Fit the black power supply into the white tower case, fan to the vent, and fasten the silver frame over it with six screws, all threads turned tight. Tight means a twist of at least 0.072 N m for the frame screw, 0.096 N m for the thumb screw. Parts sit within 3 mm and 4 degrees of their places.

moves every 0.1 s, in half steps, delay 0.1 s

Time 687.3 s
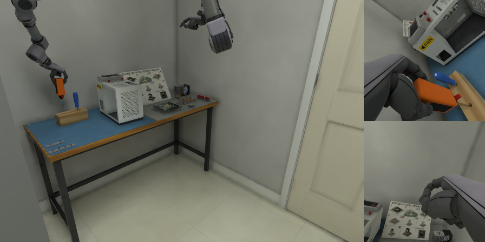C522 R506501619443579521465453581000t533578595i526610621m505540564r489538558l473536555e543508516 L309576599481596520436503423035t509480624i522431626m505429625r488457555l472460551e325465532

hold
L500506500501496498500
L499516498505492495500
L501520498
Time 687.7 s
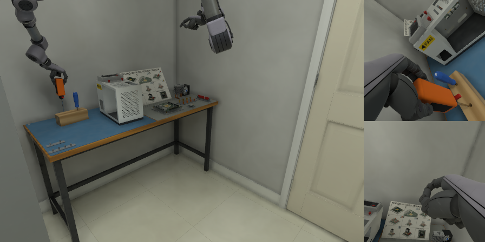C522 R506501619443579521465453581000t533578595i526610621m505540564r489538558l473536555e543508516 L309579599482596521439506421035t509480624i522431626m505429625r488457555l472460551e326468531

L500516500502496499500
L498514501
L498514501
hold
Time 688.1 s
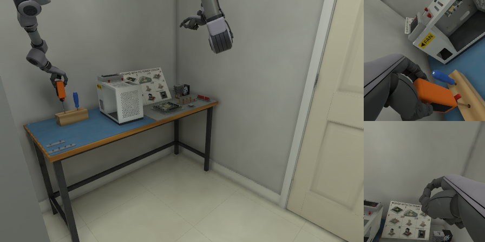C522 R506501619443579521465453581000t533578595i526610621m505540564r489538558l473536555e543508516 L309582599482596521440506420035t509480624i522431626m505429625r488457555l472460551e329472531

L500502500
hold
hold
L500510500
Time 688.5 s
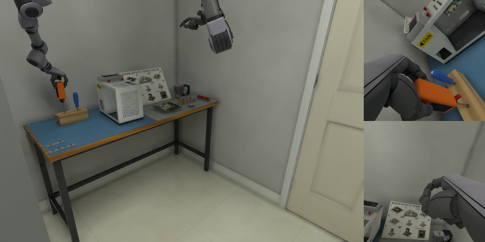C522 R506501619443579521465453581000t533578595i526610621m505540564r489538558l473536555e543508516 L309582599482596521440506420035t509480624i522431626m505429625r488457555l472460551e329473531

L499524502
L501538502
L500544500
L500542500
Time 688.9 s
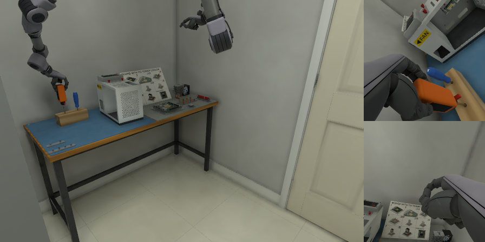C522 R506501619443579521465453581000t533578595i526610621m505540564r489538558l473536555e543508516 L309591599482596521440506420035t509480624i522431626m505429625r488457555l472460551e334481534

L500536500
L498524501
L500516500
L498506501
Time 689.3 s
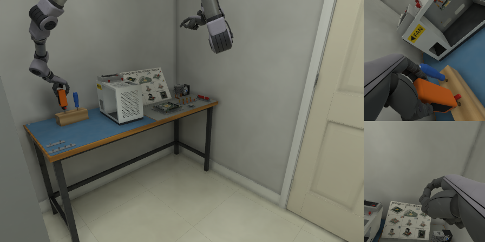C522 R506501619443579521465453581000t533578595i526610621m505540564r489538558l473536555e543508516 L309595599482596521440506420035t509480624i522431626m505429625r488457555l472460551e339486540

hold
hold
hold
L500500500t505475494i499513497m500512496
Lt500501500i500501500m500501500
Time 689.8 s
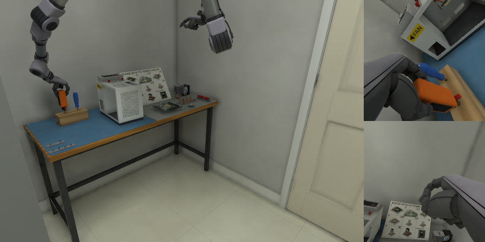C522 R506501619443579521465453581000t533578595i526610621m505540564r489538558l473536555e543508516 L309596599482596521440506420036t509481624i522430626m505429625r488457555l472460551e339487541

Li500499500m500499500
hold
Lt500499500i500499500m500499500
Li500499500m500499500
Lt500503500i500495500m500495500
Lt504505500i501493500m500492500r500502505l500501504
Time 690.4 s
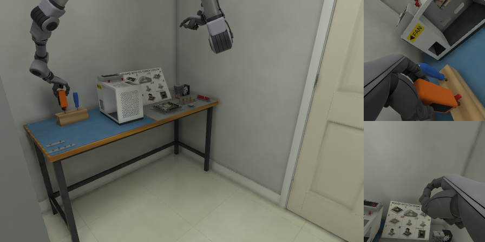C522 R506501619443579521465453581000t533578595i526610621m505540564r489538558l473536555e543508516 L309596599482596521440506420041t509483624i523428626m505427626r488457555l472460551e339487541

Lt505507500i501491500m500490500r500503506
Lt505507500i501491499m500490499r500503507l500501505
Lt503507500i501491499m500491499r500501506l500501504
Lt501504500m500495500l500501504
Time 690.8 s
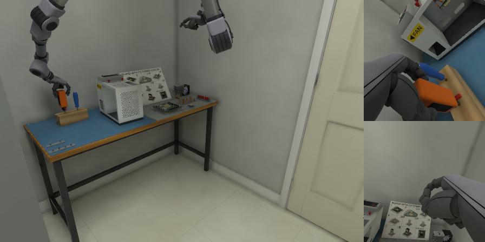C522 R506501619443579521465453581000t533578595i526610621m505540564r489538558l473536555e543508516 L309596599482596521440506420060t514491624i524417625m505415625r489460562l473461556e339487541

Li500497500m500499500
hold
L498494501r500500501
L498482501m500501500
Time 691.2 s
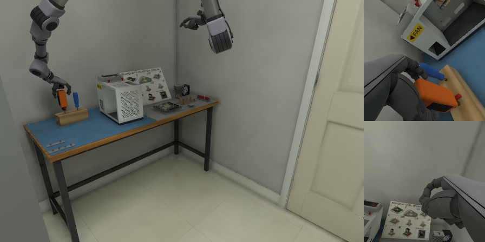C522 R506501619443579521465453581000t533578595i526610621m505540564r489538558l473536555e543508516 L308595599481596521440506420067t514494624i524413625m505412625r489460566l473462559e339487540

L498466501
L500454500
L500448500
L500444500
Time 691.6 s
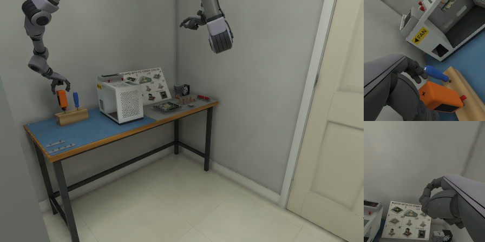C522 R506501619443579521465453581000t533578595i526610621m505540564r489538558l473536555e543508516 L308586599481596521440506420066t514494624i524413625m505413625r489460566l473462559e332478533

L500442500
L500434500
L500440500
L502456501
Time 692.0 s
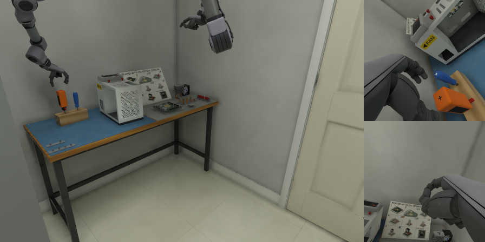C522 R506501619443579521465453581000t533578595i526610621m505540564r489538558l473536555e543508516 L308574599481596521440506420066t514494624i524413625m505413625r489460566l473462559e324463532

L502474501
L500488500
hold
hold
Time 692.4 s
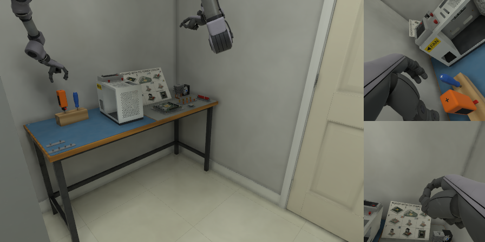C522 R506501619443579521465453581000t533578595i526610621m505540564r489538558l473536555e543508516 L309571599481596521440506420066t514494624i524413625m505413625r489460566l473462559e321458533

hold
hold
hold
hold
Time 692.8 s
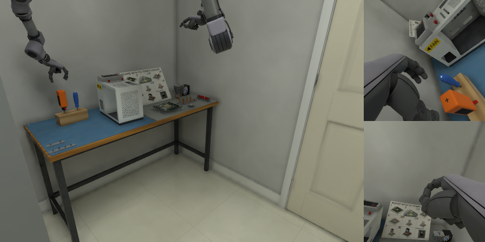C522 R506501619443579521465453581000t533578595i526610621m505540564r489538558l473536555e543508516 L309571599482596521440506420066t514494624i524413625m505413625r489460566l473462559e322458533

hold
hold
hold
hold
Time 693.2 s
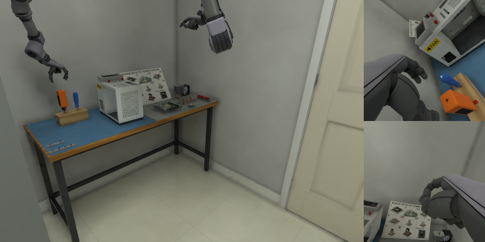C522 R506501619443579521465453581000t533578595i526610621m505540564r489538558l473536555e543508516 L309571599482596521440506420066t514494624i524413625m505413625r489460566l473462559e322458533

done
